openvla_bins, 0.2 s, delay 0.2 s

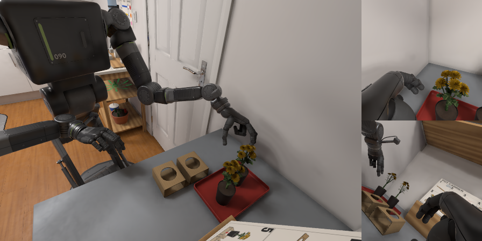R -227 109 603, 66 74 15, 63 -44 -64, 36, tips 15 21 124, 24 72 125, 6 72 125, -10 41 66, -21 39 60. L 214 84 630, -5 100 -4, -98 -4 21, 78, tips 15 0 124, 23 -93 125, 6 -93 125, -10 -40 66, -21 -39 59. Base. Camera 1339, 6 -81 -58

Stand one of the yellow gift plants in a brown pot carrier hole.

128 128 128 128 128 128 94 128 128 128 128 128 128 128 128 128 128 128 128 128 128 128 128 128 128 128 128 128 206 128 128 128 128 128 128 128 128 128 128 128 128 128 128 128 128 128 128
